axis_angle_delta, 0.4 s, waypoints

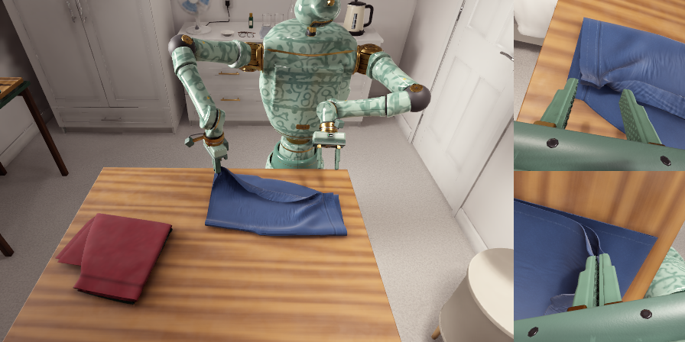R 506 -337 100, 1 0 -100, -87 -49 -1, 3. L 499 64 123, 76 -2 -65, -1 -100 3, 50. Base. Camera 1425 -153 866, -77 -3 -64, -4 100 0

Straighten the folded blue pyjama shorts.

right position: -3.1 -0.8 0.7; rotation: 0.04 -0.82 -0.58 10.2; gripper: 0.1
left position: 0.0 0.0 0.0
base: -0.1 0.1 0.0
